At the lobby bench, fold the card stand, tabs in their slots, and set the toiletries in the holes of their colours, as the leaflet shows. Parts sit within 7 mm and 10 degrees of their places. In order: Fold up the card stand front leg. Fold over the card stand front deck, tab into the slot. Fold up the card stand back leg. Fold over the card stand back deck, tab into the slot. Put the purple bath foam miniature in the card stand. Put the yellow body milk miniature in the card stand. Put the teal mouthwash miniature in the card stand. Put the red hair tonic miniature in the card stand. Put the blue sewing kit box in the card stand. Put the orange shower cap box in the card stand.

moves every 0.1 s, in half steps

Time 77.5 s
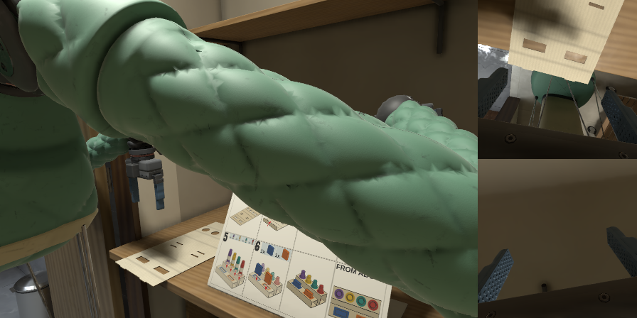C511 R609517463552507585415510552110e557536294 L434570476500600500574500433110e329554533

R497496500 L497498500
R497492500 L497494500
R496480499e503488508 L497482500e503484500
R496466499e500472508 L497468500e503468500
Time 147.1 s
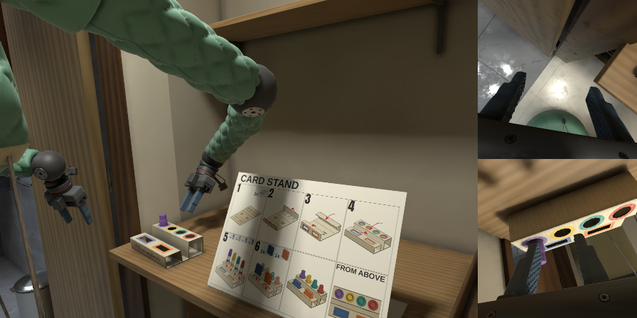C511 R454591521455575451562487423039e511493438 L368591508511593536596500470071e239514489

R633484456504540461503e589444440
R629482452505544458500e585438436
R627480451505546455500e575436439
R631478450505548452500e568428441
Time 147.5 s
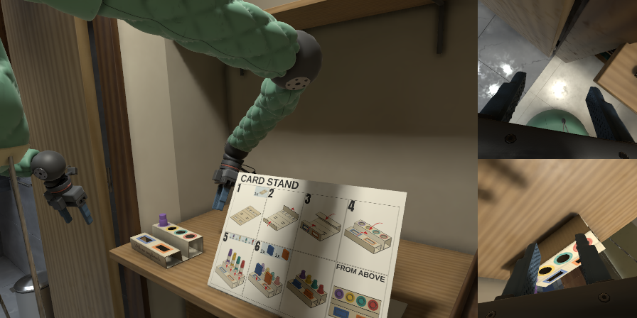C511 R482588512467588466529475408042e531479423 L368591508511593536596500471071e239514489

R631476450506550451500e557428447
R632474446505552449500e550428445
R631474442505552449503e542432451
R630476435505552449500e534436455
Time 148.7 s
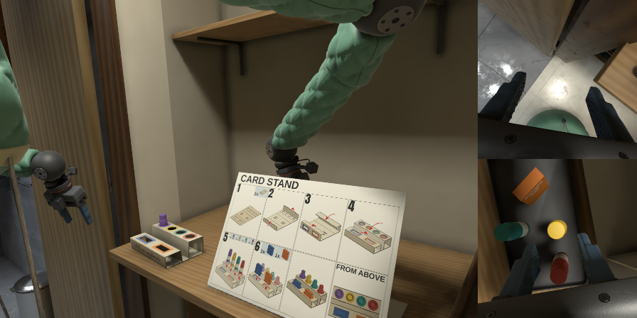C511 R543587470525594479437499422046e556464380 L368591508511593536596500470071e238513489

hold
hold
hold
hold
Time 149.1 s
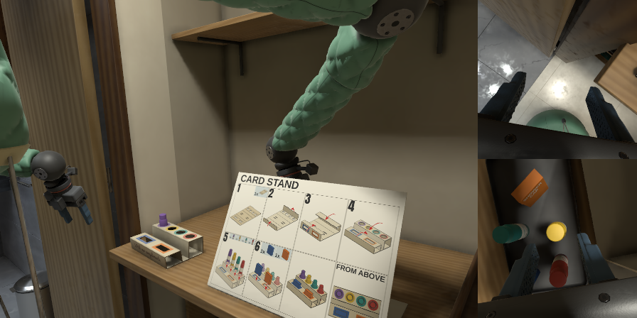C511 R543588470526594479437500422046e556464380 L368591508511593536596500470071e239513489

R509520492
R515542486500500500497
R516550485
R515540489e493524510
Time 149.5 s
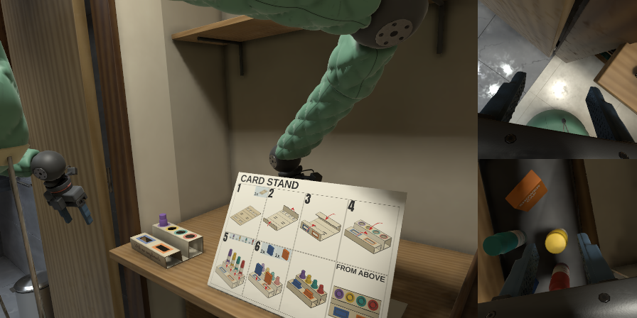C511 R546595468526594478437499422044e555469379 L368591508511593536596500470071e239513489

R509528492
R505512493501500499479
R500504494
hold
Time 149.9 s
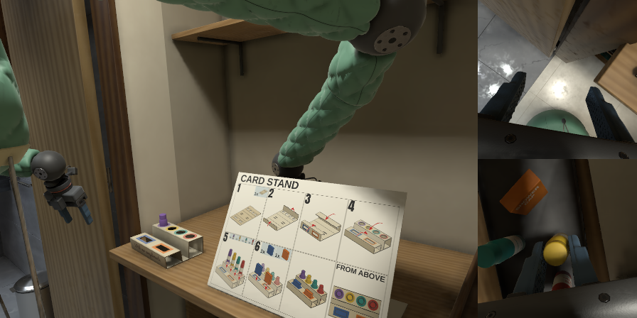C511 R547599467526594479437500422026e555470380 L368591508511593536596500470071e238513489

hold
R503492497
R508458500499498501500
R514418506e509458495
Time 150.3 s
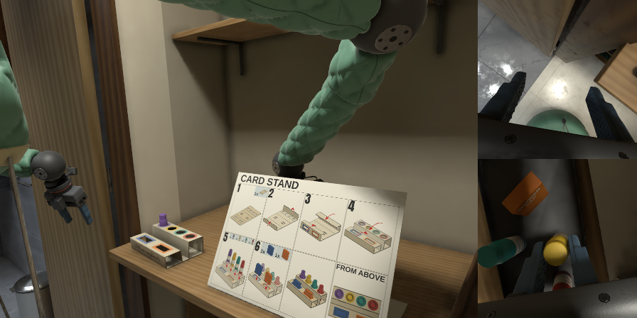C511 R547598467526594479437500422026e556469379 L368591508511593536596500470071e239513489

R513388520500494500500e508442500
R507380534500488500500e505440506
R485388555500478500500e497448527
R458410566500472500500e488460552
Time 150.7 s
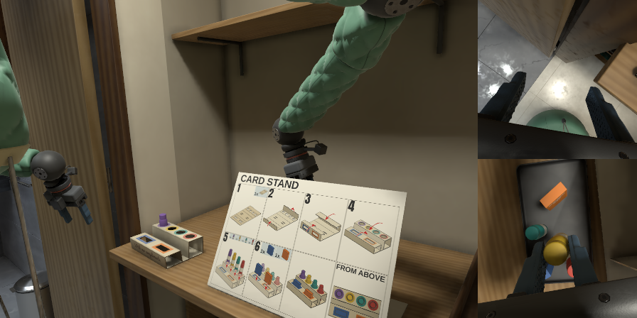C511 R548573475528594482445500417026e557456379 L368591508511593536596500471071e238513489

R432432576500462500500e480470570
R414452584500452500500e474480578
R403474581500444500500e471494578
R396486576500438500500e468498578
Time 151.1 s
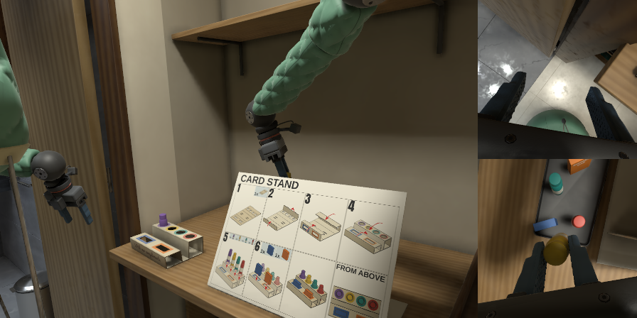C511 R532563492532594491475500403026e553450392 L368591508511593536596500470071e239513489

R391504568500434500500e466504578
R388514562501432501500e464510574
R386526548501430501500e465516568
R383534535503430500500e465522562
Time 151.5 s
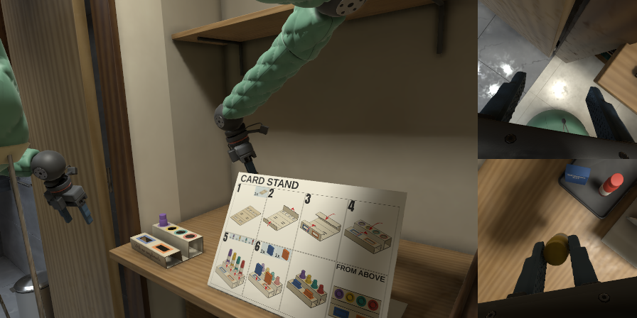C511 R511565505533594506518500402026e546450407 L368591508511593536596500470071e239513489

R379540522500430500500e465522559
R376534513500430500500e464518558
R374532505500432500500e465522551
R371528502501434501500e461518555
